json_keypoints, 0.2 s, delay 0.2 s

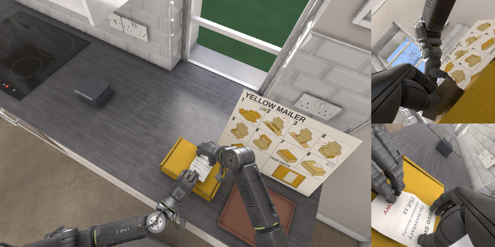R 561 -88 86, 0 1 -100, 38 93 1, 44, tips 13 11 104, 17 68 106, 3 68 105, -10 68 102, -23 70 92. L 482 -73 96, 87 -14 -47, -43 25 -87, 0, tips 13 -38 104, 18 -45 105, 5 -44 105, -9 -36 100, -22 -41 92. Base. Camera 264 -81 844, 48 14 -87, 37 -93 5
{"right": {"points": [560.9, -89.3, 205.9, 549.0, -118.1, 85.7, 573.3, -58.6, 86.2], "thumb": [12.6, 11.1, 104.5], "index": [17.4, 67.9, 105.6], "middle": [3.0, 68.1, 105.2], "ring": [-10.3, 68.5, 102.0], "little": [-22.6, 69.9, 91.9]}, "left": {"points": [377.2, -56.2, 152.4, 477.6, -70.7, 87.6, 486.2, -75.7, 105.0], "thumb": [13.1, -38.1, 103.9], "index": [18.0, -45.4, 105.0], "middle": [4.8, -44.3, 105.1], "ring": [-9.5, -35.6, 99.8], "little": [-22.4, -40.8, 91.6]}, "base": [0.0, 0.0, 0.000]}

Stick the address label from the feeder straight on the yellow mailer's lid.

{"right": {"points": [560.5, -87.5, 199.9, 549.1, -115.9, 79.6, 573.3, -56.7, 80.3], "thumb": [12.7, 11.4, 104.5], "index": [17.4, 67.5, 105.0], "little": [-22.7, 69.9, 91.9]}, "left": {"points": [377.4, -56.3, 152.4, 477.8, -70.7, 87.5, 486.3, -75.7, 104.9], "thumb": [13.9, -64.5, 88.8], "index": [15.6, -22.0, 91.2], "middle": [4.2, -32.3, 98.0], "ring": [-9.4, -35.4, 99.7], "little": [-22.5, -40.9, 91.6]}}
